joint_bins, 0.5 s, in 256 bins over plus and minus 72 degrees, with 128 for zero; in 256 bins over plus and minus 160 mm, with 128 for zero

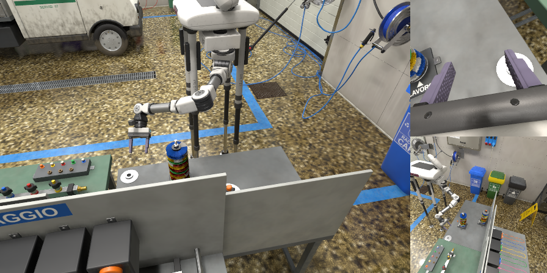R joints 25 89 107 96 -39 -93 67, 567 -537 168, 76 -19 -62, -25 -97 -1, 72. Torso joints 668. Base. Camera 1588 -380 1079, -75 15 -65, 21 98 -2

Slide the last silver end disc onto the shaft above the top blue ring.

147 114 133 95 137 143 131 168 128 128 128 128
